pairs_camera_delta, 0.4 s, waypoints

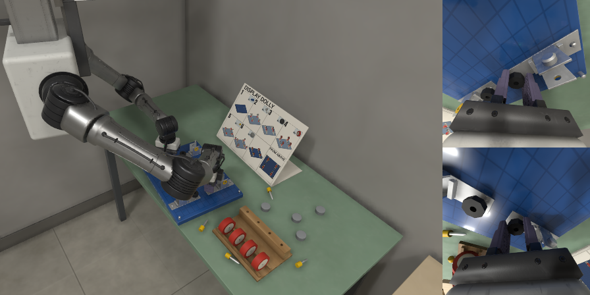R -45 157 1381, -5 77 64, 24 -61 76, 27. L -233 44 1503, -5 77 64, -97 -19 14, 27. Base. Camera 1052, 6 -77 -63

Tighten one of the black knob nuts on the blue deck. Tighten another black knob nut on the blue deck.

R: position x=+0 y=+1 z=+1 rotation rx=-0.6 ry=+8.5 rz=+7.0 grip=-27 | L: position x=+0 y=+0 z=+0 rotation rx=-0.7 ry=+8.9 rz=+7.3 grip=-27 | base forward=+0 left=+0 turn_left=+0.0
